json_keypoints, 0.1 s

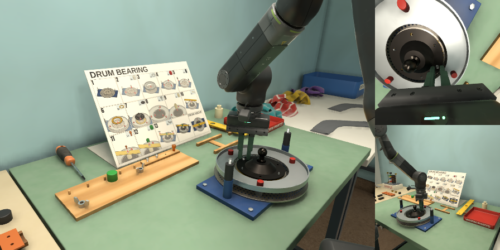R 339 -360 902, 0 0 -100, 100 0 0, 12. Base. Camera 320 348 1239, 24 -91 -34, -96 -27 2
{"arm": {"points": [339.1, -359.5, 1021.8, 322.9, -359.5, 901.8, 355.1, -359.7, 901.8]}, "base": [0.0, 0.0, 0.000]}

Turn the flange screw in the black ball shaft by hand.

{"arm": {"points": [340.2, -359.1, 1023.1, 324.2, -362.3, 903.1, 355.8, -356.0, 903.1]}, "base": [0.1, 0.0, 0.000]}
